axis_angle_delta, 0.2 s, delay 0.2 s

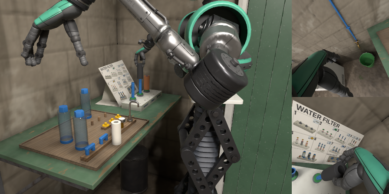R 339 -668 274, 0 0 -100, 78 -63 0, 38, tips 15 19 124, 23 71 126, 6 72 126, -10 43 55, -22 42 51. L 418 426 462, 0 0 -100, -100 0 0, 96, tips 15 12 123, 21 -106 124, 4 -106 125, -13 -107 122, -28 -104 102. Base. Camera 173 944 542, 7 -95 -30, -100 -8 1

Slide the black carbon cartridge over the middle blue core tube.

right position: 0.0 0.0 -3.3; rotation: 0.25 -0.65 -0.72 0.7; gripper: 2.3; thumb: 0.0 1.5 -0.3; index: -0.1 -0.7 -0.2; middle: 0.1 -0.9 -0.3; ring: 0.0 0.0 0.0; little: 0.0 0.0 0.0
left position: 0.0 0.0 0.0
base: 0.0 0.0 0.0
